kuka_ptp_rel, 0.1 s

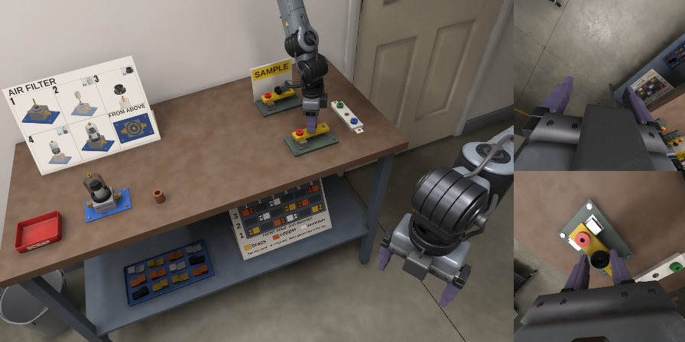R joints -26 61 -56 100 -6 -36 -41, 45 -355 75, 0 0 -100, -88 -48 0, 39. L joints 11 -2 -14 92 1 -103 12, 483 141 282, 0 0 -100, 0 -100 0, 94. Torso joints 786. Base. Camera 839 172 882, -48 -49 -73, -63 77 -10

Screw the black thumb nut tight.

R: GRIP(0.0)
